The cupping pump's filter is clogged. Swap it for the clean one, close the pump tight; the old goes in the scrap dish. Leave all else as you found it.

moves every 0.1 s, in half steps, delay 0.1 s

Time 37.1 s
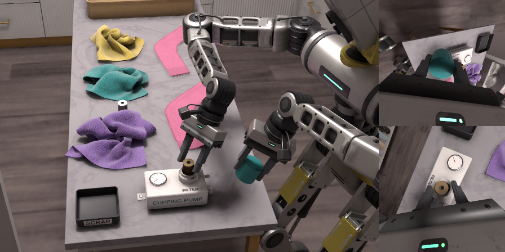C539 R507746513465587465430500571046e512695603 L542728489459591499410460519050e602669429

R500500500
R501500502500500500460
R501500502500500500460
R500500500500500500460
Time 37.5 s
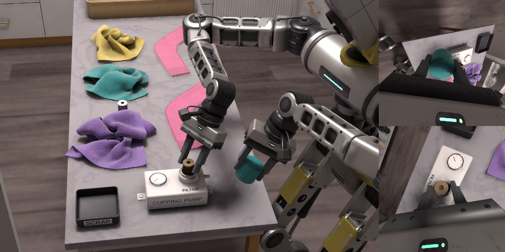C539 R507747513464587465430500571029e512696603 L542728489459591499410460519050e602669429

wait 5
R500490500
R500480500
R500468500
R502462499 L501498502
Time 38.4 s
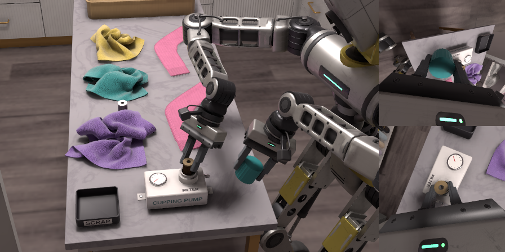C539 R507746513465587465430500571029e512695603 L542728489459591499410460519050e602669429

R502452499
R496440498
R467446490500502500500
R434468482500506500500e498482481
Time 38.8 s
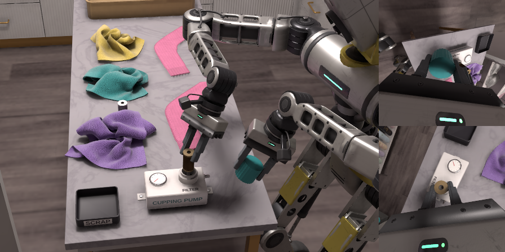C539 R507736513464586464429500571029e512691603 L542727490459591499410460519050e602669429

R409488473500508500500e497490472
R401498469500508500500e496496465
R399502469500508500500
R396500468498510501500
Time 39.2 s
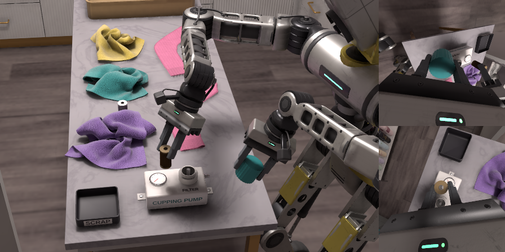C539 R490732508463587467433500574029e512688598 L542727490459591498410460519050e602668429

R396500468498510501500
R396504468501508502500
R399514469501508502500
R405528471498510501500
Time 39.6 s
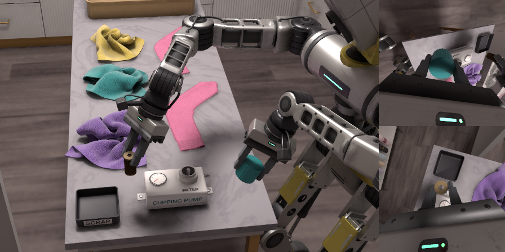C539 R467731501461587469438500579029e512689586 L542727490459591498410460519050e602669429

R434556479
R467578490
R488572497 L500500500
R497550500
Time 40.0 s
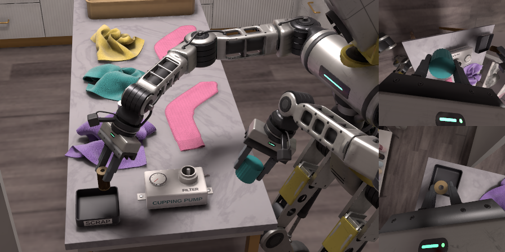C539 R453742496460587471442501581029e514694574 L542727489459591498410460519050e602669429

R501526502
hold
hold
hold
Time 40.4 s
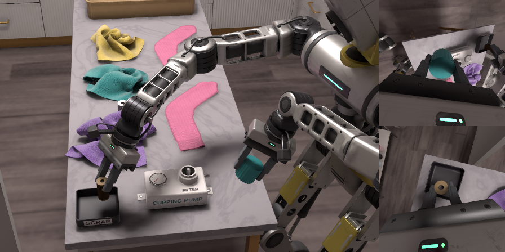C539 R453749496459586470442500581029e514698573 L542727489459591499410460519050e602669429

R501518502
R501534504
R499538506
R498530504
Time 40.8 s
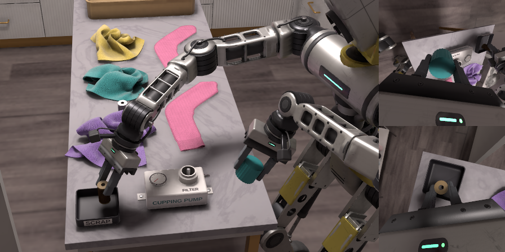C539 R453753497460587471442500581029e514699573 L542728489459591499410460519050e602669429

R501524502
R500522500500500500523
R500514500
hold
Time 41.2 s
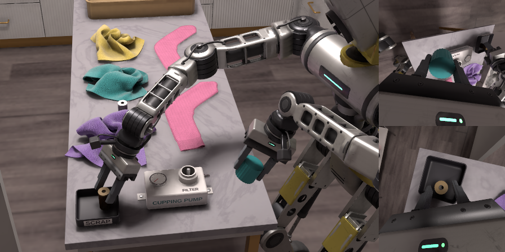C539 R453758497460587471442500581052e514702573 L542727489459591499410460519050e602669429

hold
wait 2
R500480500
R500456503500500500504
R500434510500502500500
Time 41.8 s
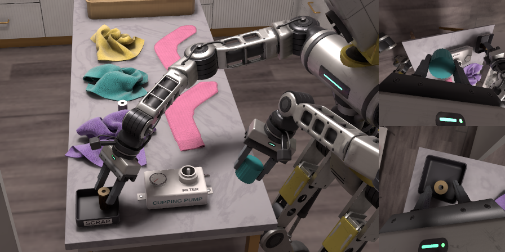C539 R453757497460587471442500581052e514702573 L542728489459591499410460519050e602669429

R501428524502504499500
R501448557500510497500
R500478590500518497500
R501498607502520496500
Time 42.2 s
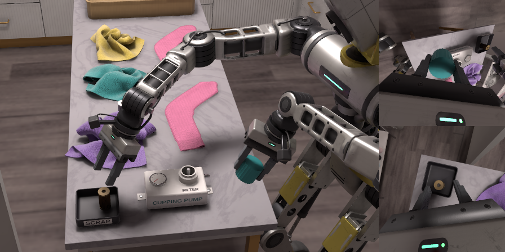C539 R453744503459587472445500583056e512695580 L542727489459591499410460519050e602669429

R504502608501520494500
R504502608502520496500
R504502608502520496500
R502502609502520496500e515490579
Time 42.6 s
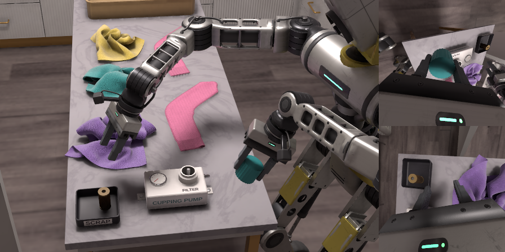C539 R453744526458588479458501591056e512695600 L542727489459591499410460519050e602669429

R501500607500520497500
R502500606500520497500
R504502608500522497500
R504500608502522499500
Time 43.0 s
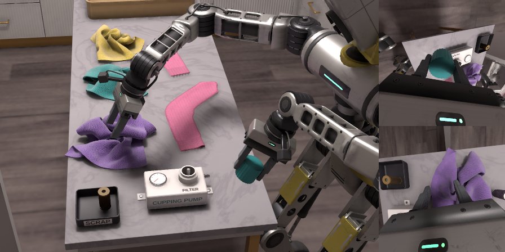C539 R453744549457589486472501596056e516693618 L542727489459591499410460519050e602669429

R502500606502520499500
R502500606502520499500
R502502606502520499500
R503502603502520499500
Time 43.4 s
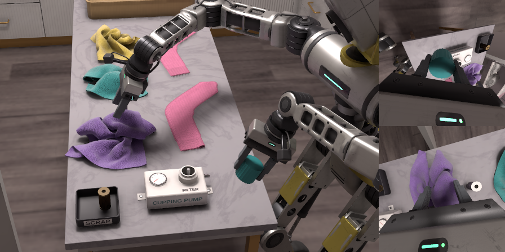C539 R454744572456590494487501599056e523693632 L542728489459591499410460519050e602669429

R503504593502520499500
R502516566502514499500
R501528537
R499528516
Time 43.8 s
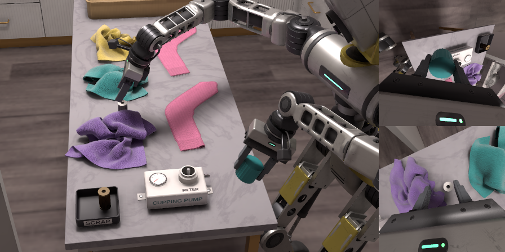C539 R454745591456590500500500600056e530693641 L542727490459591499410460519050e602669429

R498520504
R499510498
R500504497
hold
